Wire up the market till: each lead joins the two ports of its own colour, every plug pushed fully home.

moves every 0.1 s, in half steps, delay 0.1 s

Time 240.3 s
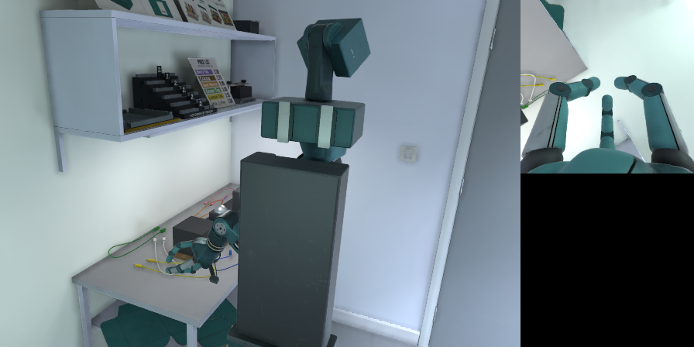C518 R436663512411546501457417465026t500478653i519511653m482511652e531654480

R513510536472518516500
R513508536472518516500
R513508536472518518500
R513508534470518518500
R513508532470518516500
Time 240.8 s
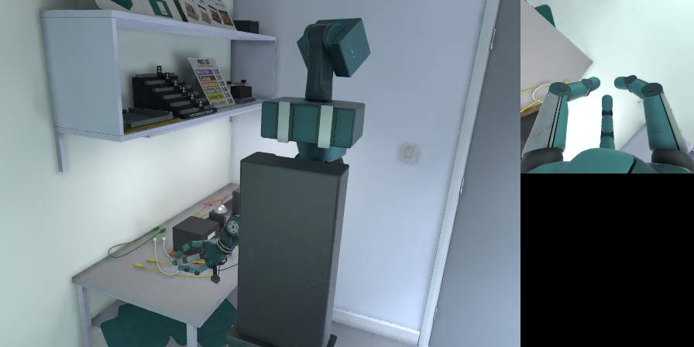C518 R440665523405531506469405499026t500478653i519511653m482511652e535654479

R513508534472516516500
R513508534472516516500
R511508534472518516500
R511508534472518518500
R513508534472518518500
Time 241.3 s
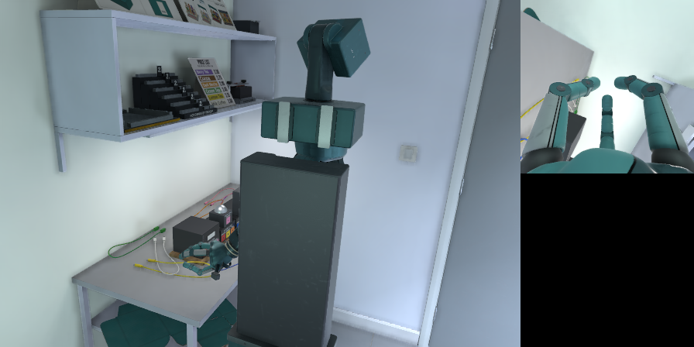C518 R443666533403519515486406530026t500478653i519511653m482511652e536654479

R513508532472518516500
R513508532472516516500
R511506534472516518500
R511508534472518518500
R513508532472518516500
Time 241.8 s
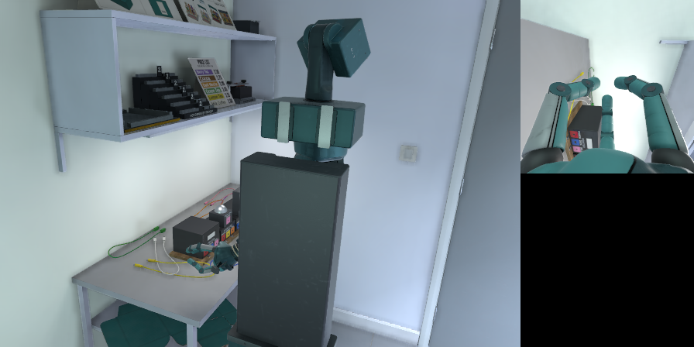C518 R446668542404509527508417555026t500478653i519511653m482511652e536654479

R513506532472516516500
R511506532472516518500
R511508532470518518500
R513508534470518516500
R513506534472516516500
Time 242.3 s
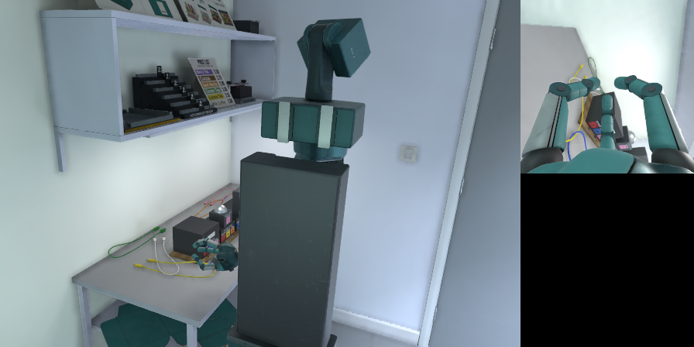C518 R450670551408504539528436572026t500478653i519511653m482511652e535654481

R513506532472516518500
R511508532472518518500
R511508534472518518500
R513506532472516518500
R513506532472516518500
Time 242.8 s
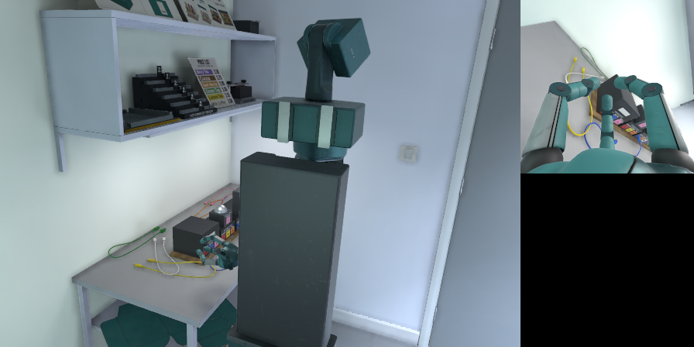C518 R453672561415502553549464579026t500478653i519511653m482511652e535654483

R511506534472516518500
R511508532472516516500
R513508532470516516500
R513506532470516518500
R511506534472516518500
